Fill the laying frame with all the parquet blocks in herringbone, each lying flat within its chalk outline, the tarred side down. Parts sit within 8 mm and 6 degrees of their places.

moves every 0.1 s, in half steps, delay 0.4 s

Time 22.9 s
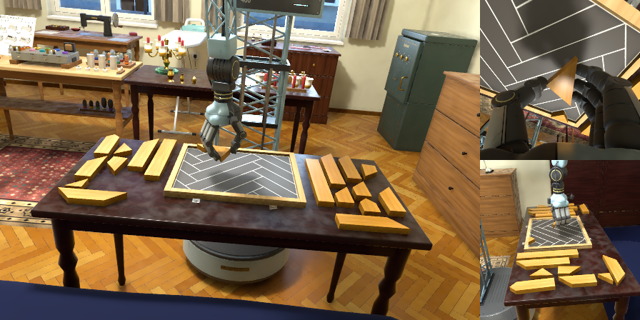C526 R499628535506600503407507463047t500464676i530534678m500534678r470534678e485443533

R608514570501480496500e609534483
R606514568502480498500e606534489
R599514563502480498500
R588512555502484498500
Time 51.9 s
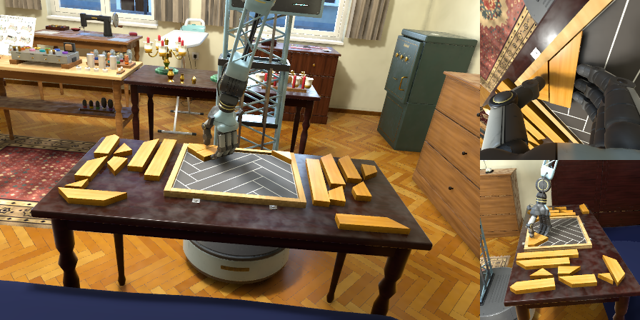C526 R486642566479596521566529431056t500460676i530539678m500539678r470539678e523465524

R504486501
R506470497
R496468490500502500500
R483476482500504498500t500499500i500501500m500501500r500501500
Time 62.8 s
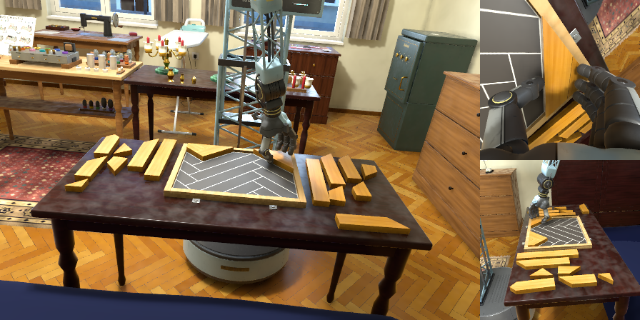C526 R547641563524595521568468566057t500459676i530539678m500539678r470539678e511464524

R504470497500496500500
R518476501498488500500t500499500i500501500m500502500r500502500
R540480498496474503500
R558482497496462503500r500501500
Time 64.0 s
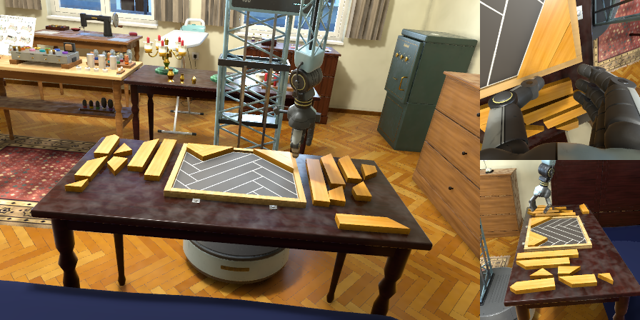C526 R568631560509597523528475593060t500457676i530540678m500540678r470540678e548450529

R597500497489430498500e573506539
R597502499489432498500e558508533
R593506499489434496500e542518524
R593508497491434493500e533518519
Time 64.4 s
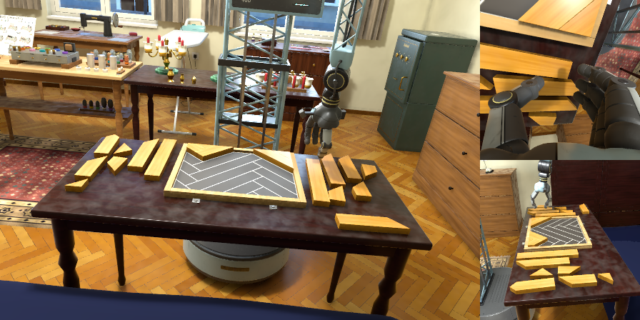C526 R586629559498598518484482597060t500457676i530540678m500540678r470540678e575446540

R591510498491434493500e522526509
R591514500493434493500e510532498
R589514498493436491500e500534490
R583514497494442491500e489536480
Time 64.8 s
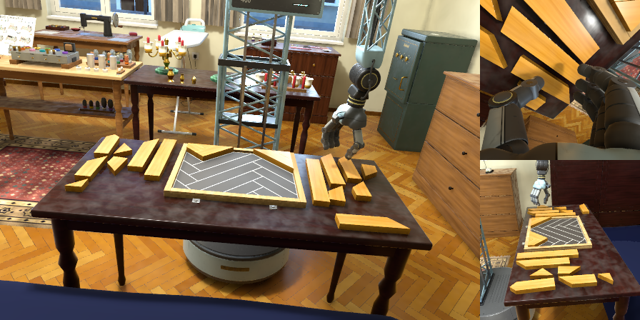C526 R610630557494600508433490573060t500457676i530540678m500540678r470540678e598446554

R573512499496450490500e479536473
R553510500497464494500
R535508503499476496500
R517504503
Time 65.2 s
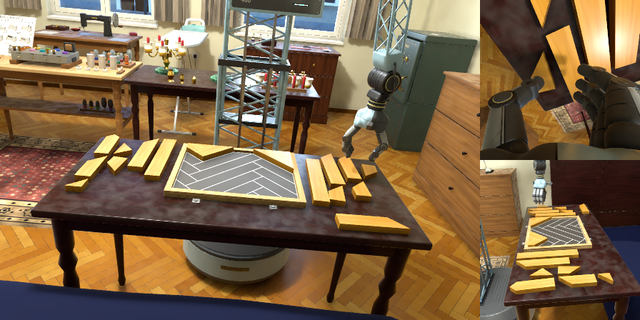C526 R627632556497600501408496539060t500457676i530540678m500540678r470540678e603449557

R501502504500498498500
hold
R499502504
hold
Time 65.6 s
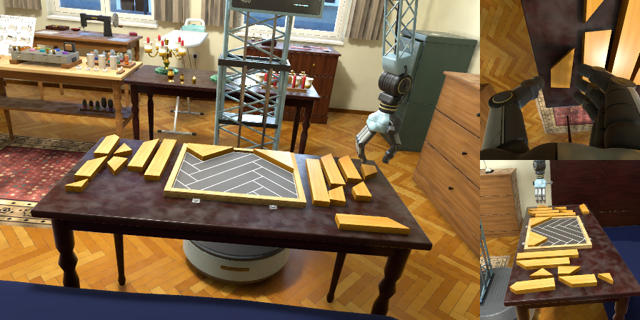C526 R638634556500600500401500515060t500457676i530540678m500540678r470540678e603453556

hold
R497502505
R495502505
hold
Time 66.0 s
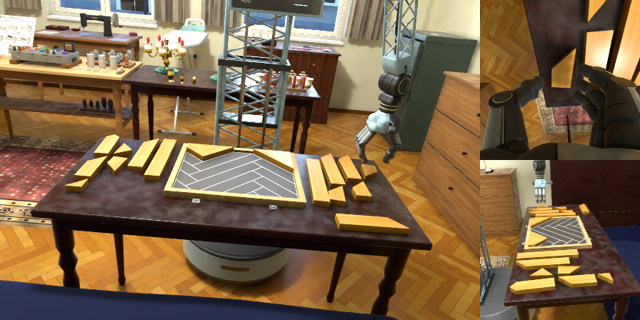C526 R638634556500600500401500515060t500457676i530540678m500540678r470540678e603453556

hold
R499506504
R499522506
R499540508
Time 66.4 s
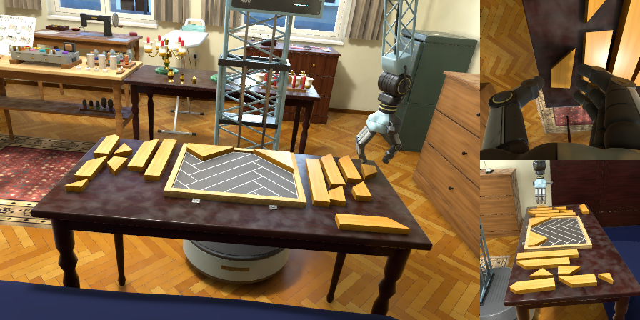C526 R637634556500600500401500516060t500457676i530540678m500540678r470540678e603453556

R499546508
R501544506
R499534504
R498522502
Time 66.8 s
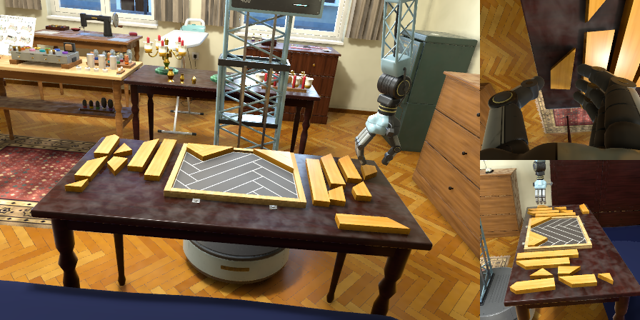C526 R637638556500600500401500516060t500457676i530540678m500540678r470540678e604457556

R502512502
R505504503
R503504504
R501506504t500502500i500498500m500498500r500498500
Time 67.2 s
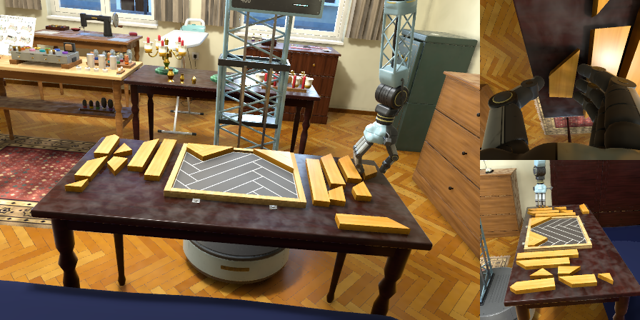C526 R638645556500600500401500516060t500457676i530540678m500540678r470540678e606463557

R501508504t500503499m500499500r500499500
R499510504t500507499i500496500m500497500r500497500
R497510505t500503500i500497500
Rt500505500i500495500m500495500r500495500
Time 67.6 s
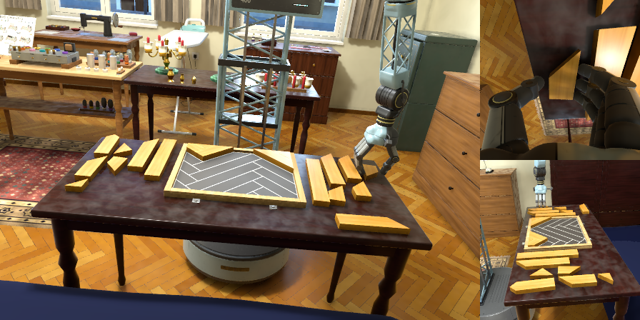C526 R639646556500600500401500516060t500457676i530540678m500540678r470540678e606465557

Rt500504500i500495500m500495500r500495500
R497502505t500504500i500495500m500495500r500495500
Rt500502500i500499500m500499500r500499500
Rt500508498i500497499m500498499r500497499
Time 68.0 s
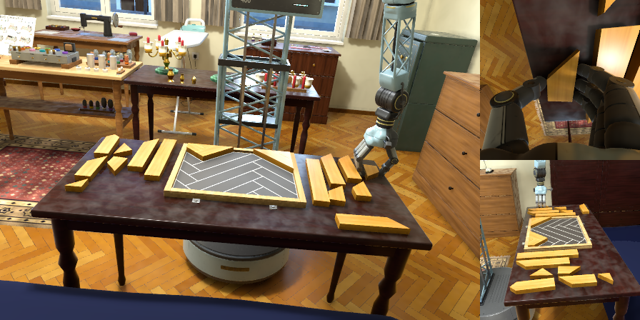C526 R639647556500600500401500516052t500462676i530537678m500537678r470537678e606467557

Rt500514496i500494498m500495498r500495498
Rt500516496i500493498m500493498r500493498
R498498502i500492498r500492498
R498484502m500493499r500492499
R497468505
R486450504500504500500
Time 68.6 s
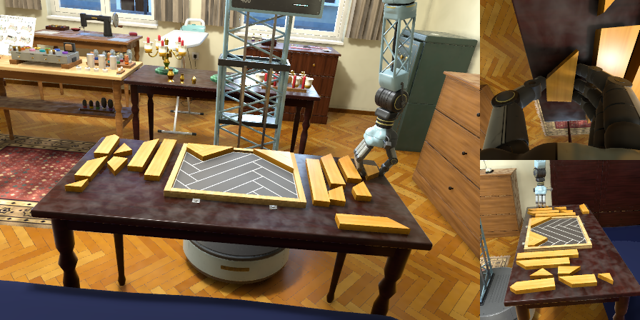C526 R638648556500600500401500516047t500464676i530534678m500535678r470535678e607466557

R472440504500510500500
R442446503500518502500
R413460504501528504500
R389476503501540504500
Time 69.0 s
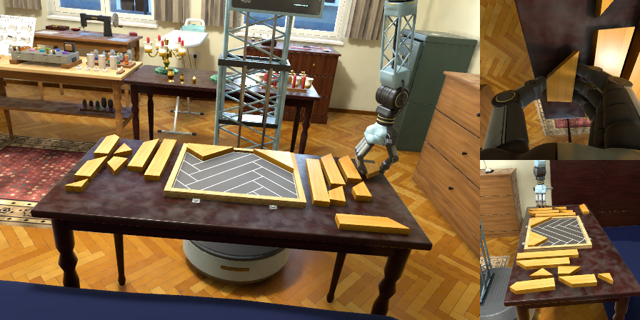C526 R638643556500600500401500516047t500465675i530534678m500535678r470535678e606460557

R373488504501546504500
R367494505501548506500
R363496506503550506500e463504459
R361498502503550506500e436506429
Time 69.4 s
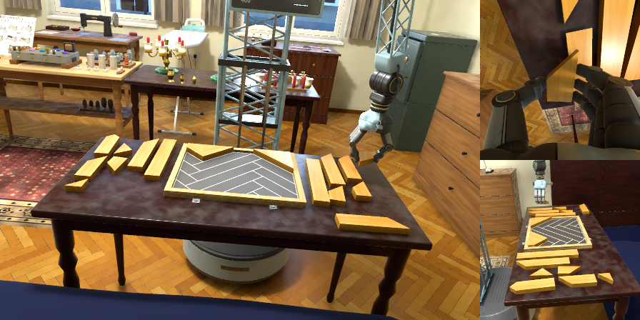C526 R627632556500600500404500529047t500465675i530534678m500535678r470535678e606449560

R361498504505550503500
R365498505505550503500
R365498503505550503500
R367500503505550503500
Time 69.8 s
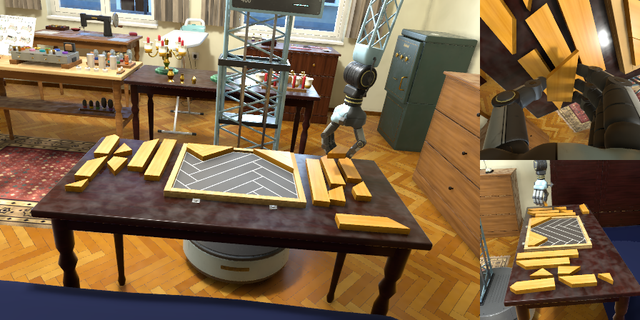C526 R597629555498600502424497564046t500465675i530534678m500535678r470535678e612445567

R367502503505550503500
R371504502504548501500
R373504502504548501500e372518419
R371506502504548501500e401528439
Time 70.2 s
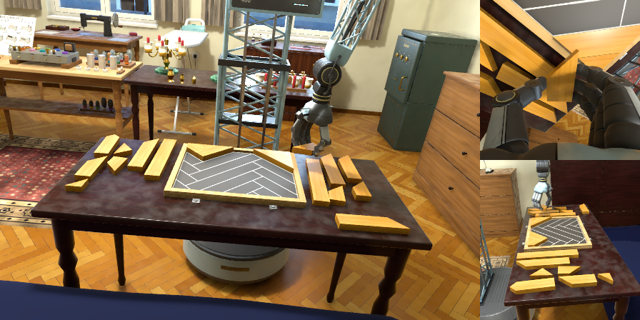C526 R571629554498600506449494586046t500465675i530534678m500535678r470535678e602447557

R371506504504548501500e419544452
R373508502504548499500e437548459
R377508501504546499500e420546458
R379508501504546499500e381528450
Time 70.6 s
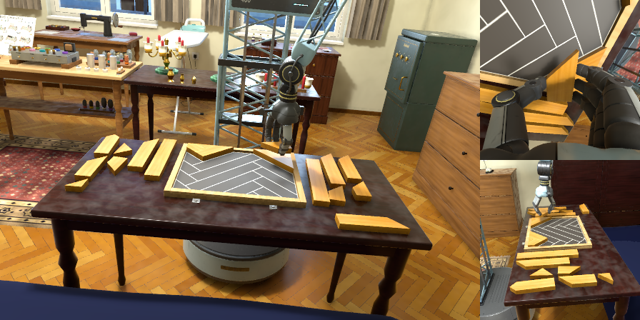C526 R543629553499600509483491598046t500465675i530534678m500535678r470535678e582450542

R379510501502546500500e354516450
R377512501502546500500e350516459
R376512499504546497500e351518469
R381512501504544497500
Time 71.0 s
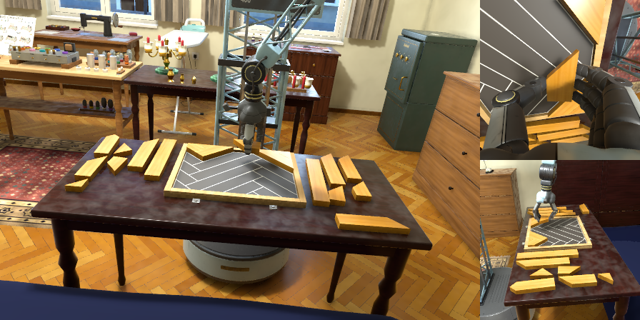C526 R516630553503599512518487598046t500465675i530534678m500535678r470535678e569460534

R387512502502542498500
R403510503500534498500
R430508503500524500500
R460504500500514500500
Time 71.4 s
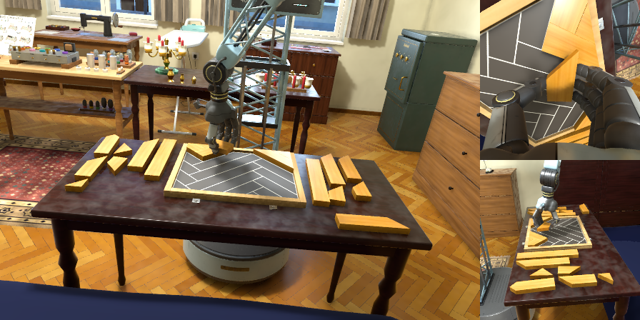C526 R490632552509599513550485585046t500465675i530534678m500535678r470535678e538464525

R484502501500506500500
hold
hold
hold
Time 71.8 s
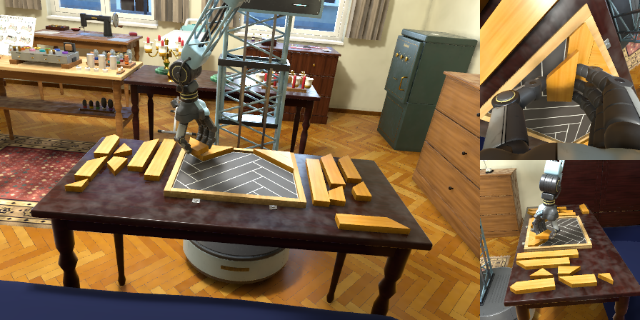C526 R469634552513598511570483569046t500465675i530534678m500535678r470535678e515467524

hold
hold
R503500504
hold
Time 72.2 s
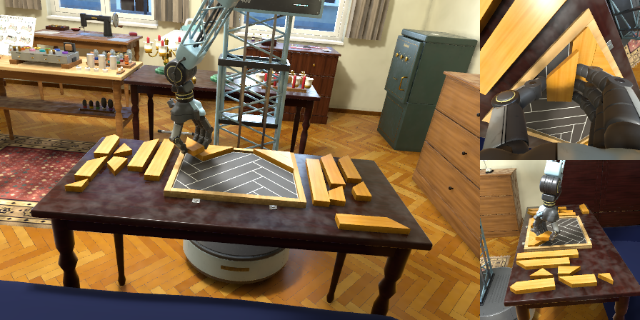C526 R467635552514598511572482567046t500465675i530534678m500535678r470535678e513467524

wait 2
R498516498500500498500
R495530495502500498500t500511498i500494499m500495499r500494499
R494532503t500504500i500498500m500498500r500498500
R496522511t500499500i500501500m500501500r500501500
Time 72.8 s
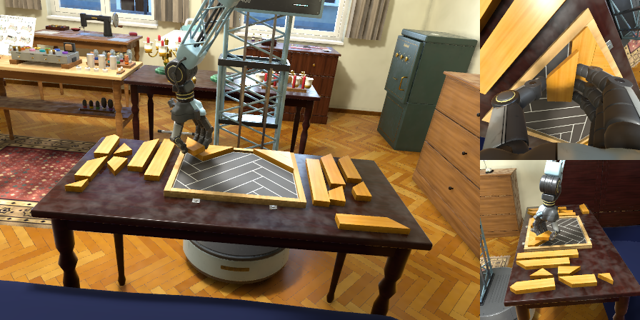C526 R467634552514598511572483567046t500465675i530534678m500535678r470535678e513467524

R498510512
R499506508i500501500m500501500r500501500
Rt500500499i500501500m500501500r500501500
Rt500497500i500503500m500503500r500503500
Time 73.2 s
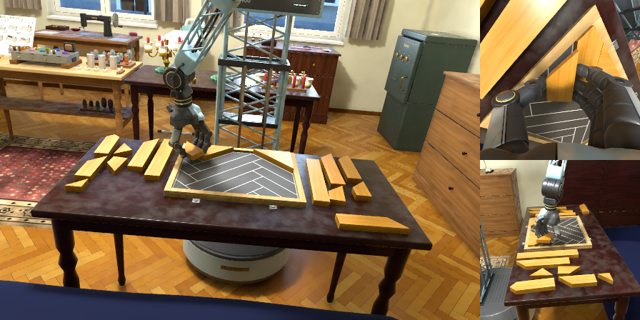C526 R466640552515598512572481567048t500464676i530535678m500535678r470535678e511472524

Ri500503500m500503500r500503500
Rt500496500m500502500r500502500
hold
R503500508t500497500
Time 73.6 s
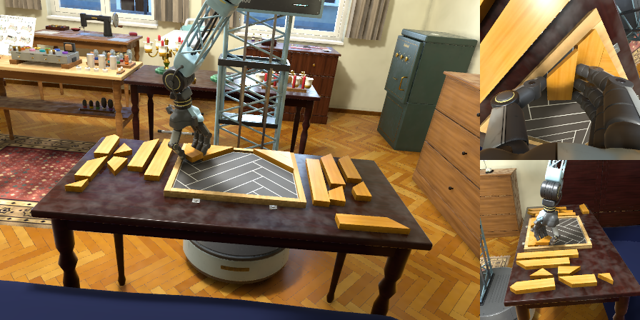C526 R466641552514598512572481567050t500463675i530536678m500536678r470537678e510473524

R506498511
R506498515
R506500515
R502502512
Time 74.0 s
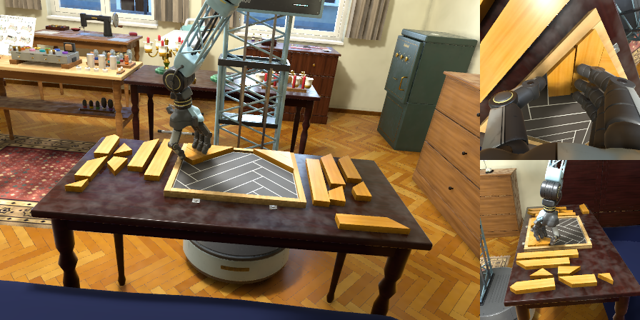C526 R466640553514598512572481567056t500460675i530539678m500539678r470539678e511472524

R500502510t500501500
R499502508
hold
hold
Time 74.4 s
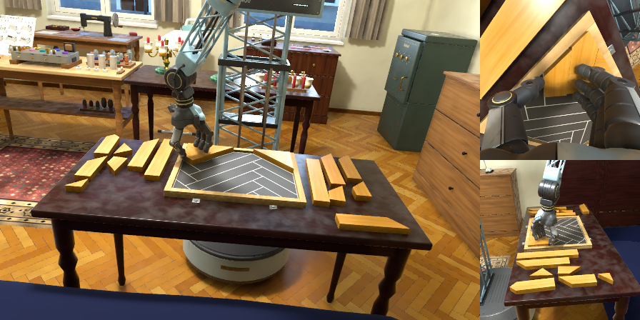C526 R467640555514598512572482567057t500458675i530539678m500539678r470539678e511472524

R498486502
R494472501t500502501
R488472500498504500500
R478482501498510500500t500498500i500502500m500502500r500502500
R456486501496520503500t500496500i500504500m500504500r500504500
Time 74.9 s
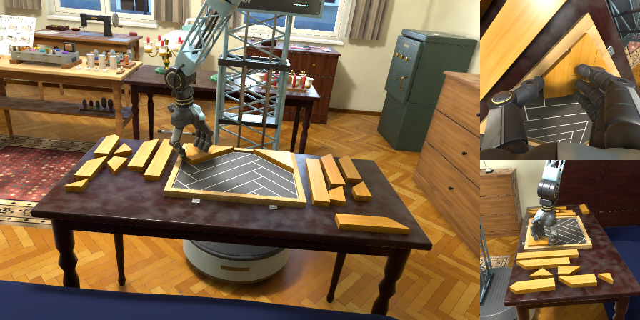C526 R467640555514598512572482567058t500458676i530539678m500539678r470539678e510471524

R433484501497532507500
R413486502495542509500
R401492502494550511500
R395500501494554511500e439514512
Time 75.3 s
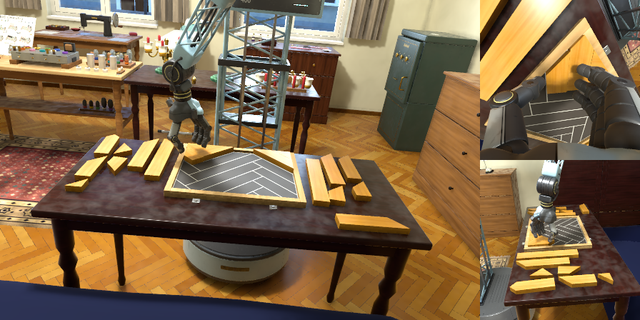C526 R464635555515598510574482565056t500459676i530539678m500539678r470539678e509468524

R397504500496552513500e449516510
R407510499498546512500e457518509
R417512499500540510500e459522511
R438514502499530508500e477522506
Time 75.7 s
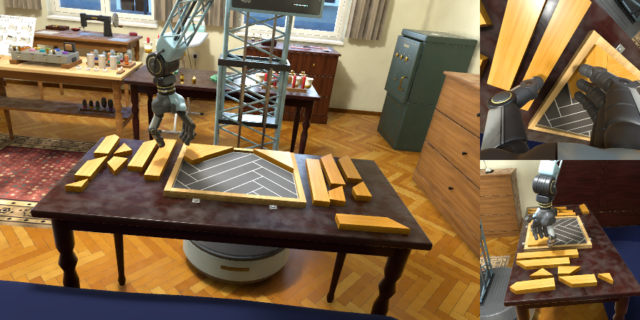C526 R446632555510599504591489541063t500456676i530542678m500542678r470542678e495465527

R458508503499520506500
R480504501499510504500
hold
hold
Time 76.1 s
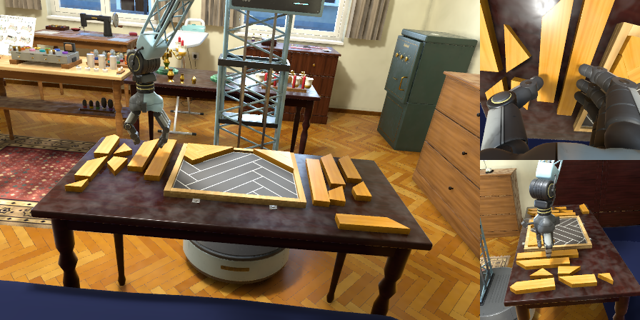C526 R426633554503600500600497507063t500456676i530542678m500542678r470542678e483468530

hold
R502518502
R500536500
R500544502502500500500
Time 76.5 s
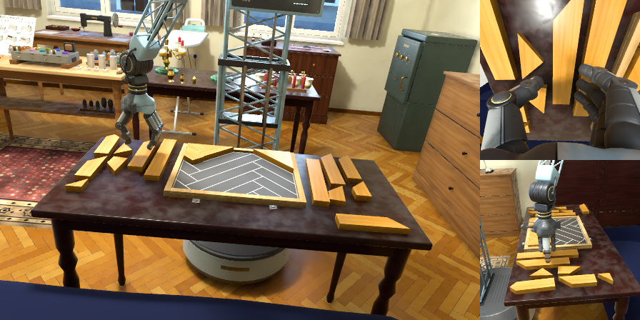C526 R420634554500600499600500497063t500456676i530542678m500542678r470542678e480470531

R500540502
R503530504
R501518504
R494508503
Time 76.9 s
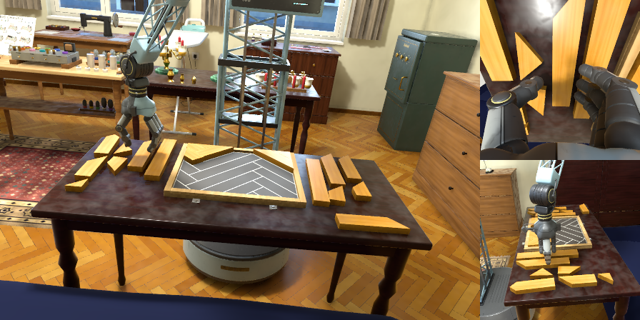C526 R420638553500600499600500497063t500456676i530542678m500542678r470542678e480473531

R490504504
R490504504
R496506503t500502500
R501510504t500501500
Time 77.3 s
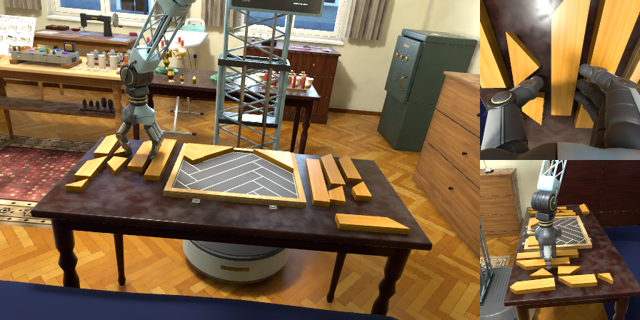C526 R419644553500600500600500497064t500456676i530543678m500543678r470543678e478479531

R501512504t500505500i500498500m500498500r500498500
R501512504t500510498i500494499m500495499r500494499
R502512502t500510498m500494499
R502510502t500511497i500493499m500494499r500494499
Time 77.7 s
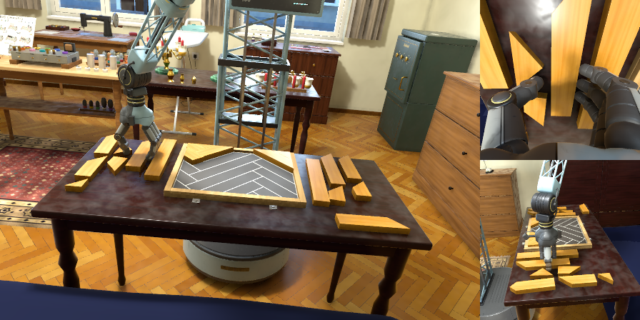C526 R418645553500600500600500497064t500456676i530543678m500543678r470543678e478480531

Rt500508498m500495499r500495499
Rt500511498i500491499m500492499r500492499
Rr500492499
Rt500511498m500492500
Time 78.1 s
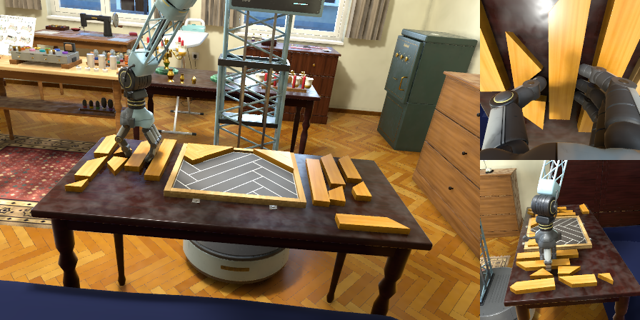C526 R418647553500600500600500497053t500463675i530539678m500539677r470539678e477481531

Rr500493499
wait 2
R501486504
R503468504
R511446502498502502500
R525434502500506502500
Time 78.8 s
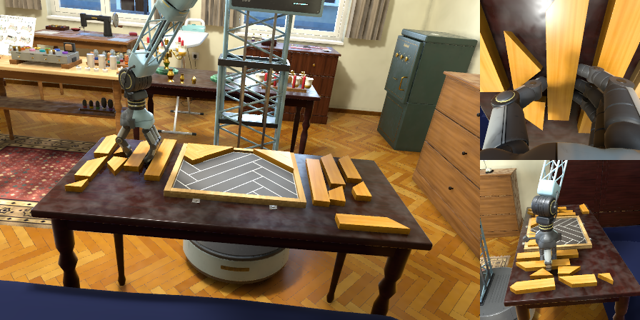C526 R418648553500600500600500497047t500466675i530536678m500536678r470536677e477482531

R549438500501512504500
R573450503501520508500
R598468503502528510500e598462478
R614482502502532512500
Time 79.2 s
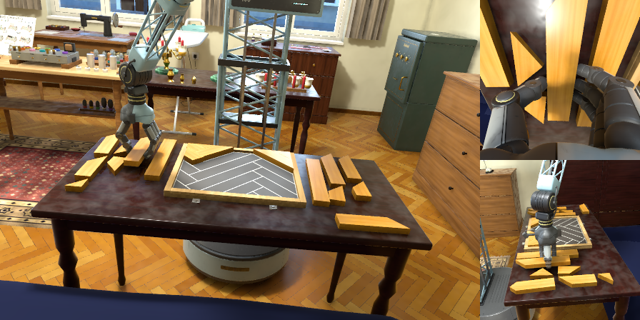C526 R419641553500600500600500497047t500466675i530536678m500536678r470536677e479476531

R620492503504534512500
R620494503506536511500
R618500503506536511500
R618508503506536511500
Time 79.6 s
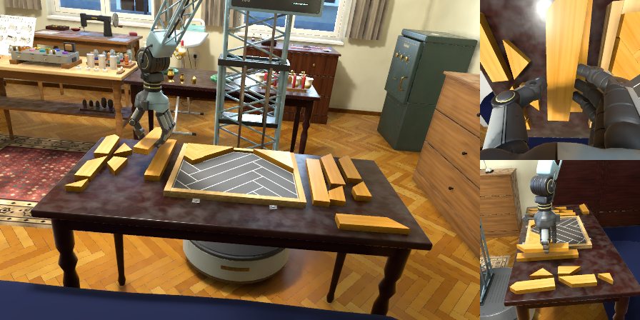C526 R433630553494600500598506482047t500466675i530536678m500536678r470536677e494464527

R620514503507534509500
R618516502507534509500
R608518501507532509500
R596518503507528507500
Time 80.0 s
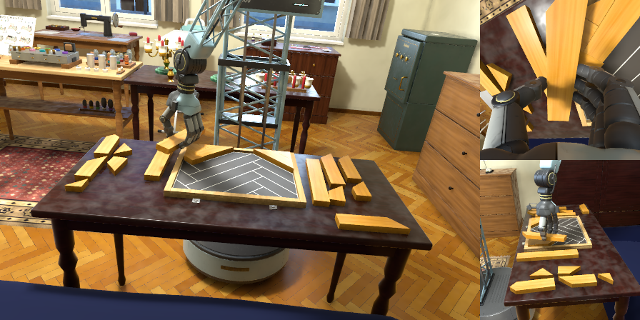C526 R461629553484599507588517455047t500466675i530536678m500536678r470536677e524459525

R571516503507520503500
R547512505504512501500
R523506504502506500500
R511502504
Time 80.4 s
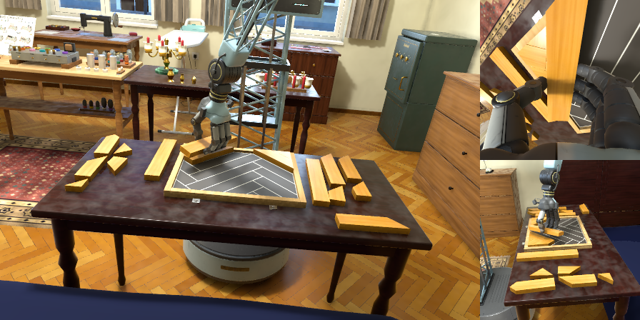C526 R482632552480597515574525438047t500466675i530536678m500536678r470536677e534456526

hold
hold
R501502504500500498500
hold
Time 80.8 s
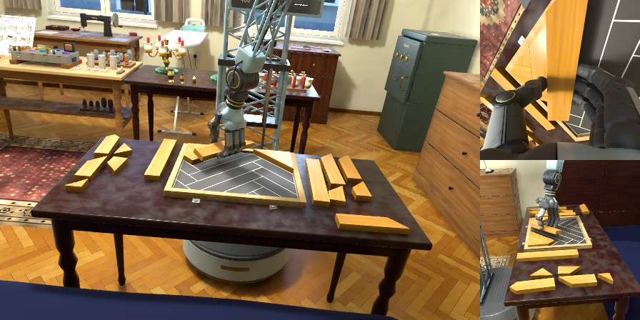C526 R493634552479596520566529431047t500466675i530536678m500536678r470536677e536455526

R501508504
R501522506502502498500
R501530506504502497500
R499532504
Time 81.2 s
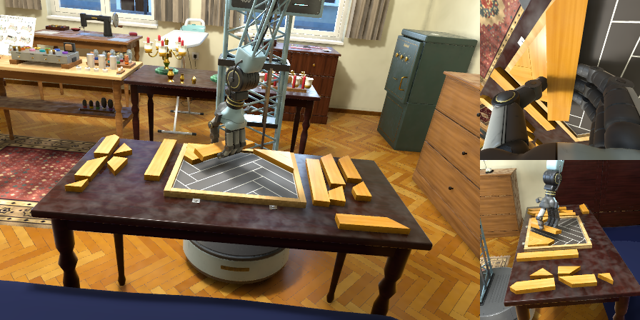C526 R493634552480596520567528431047t500466675i530536678m500536678r470536677e535455526

R499528506t500506499i500497500m500496500r500497500
R502518510t500501500i500499500m500499500r500499500
R501510508t500499500i500501500m500501500r500501500
R501506506
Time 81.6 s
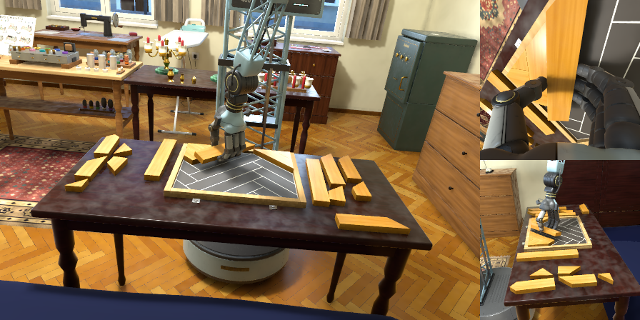C526 R493638552481596522566529431047t500466675i530536678m500536678r470536677e531460525

R501504504t500499500i500501500m500501500r500501500
Rt500497500i500502500m500502500r500502500
Rt500495500
hold
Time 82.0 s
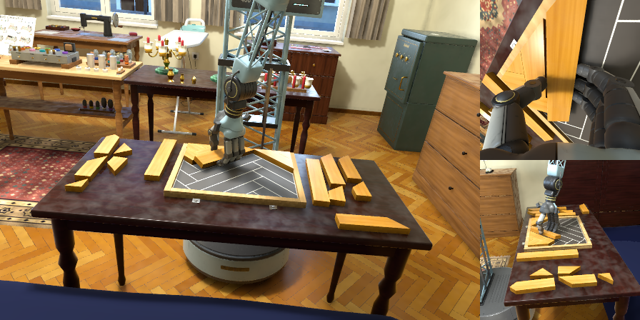C526 R493642553481596522566529431049t500464675i530537678m500537678r470536678e532463524

Rt500497501
R499500506
R493500509
R492500511t500499500
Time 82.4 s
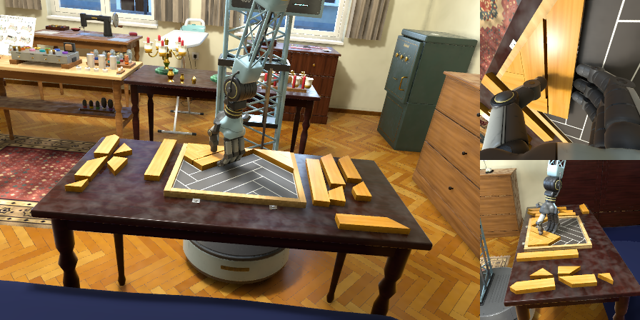C526 R493642553481596522566529431052t500462675i530538678m500538678r470538678e532463524

R490500512
R494502511
R497502509
hold
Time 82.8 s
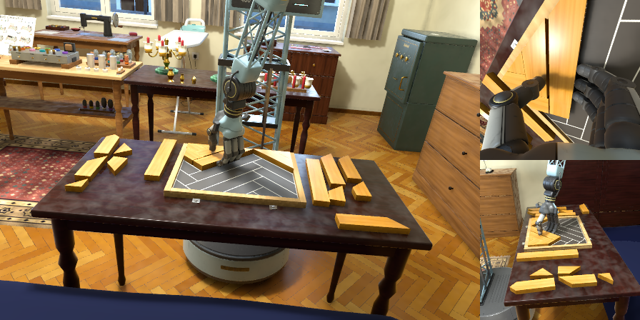C526 R493642554482596522566528431056t500459676i530539678m500539678r470539678e532463524

hold
R502486502
R508472497
R515470496500498500500i500499500
R528476496500496498500
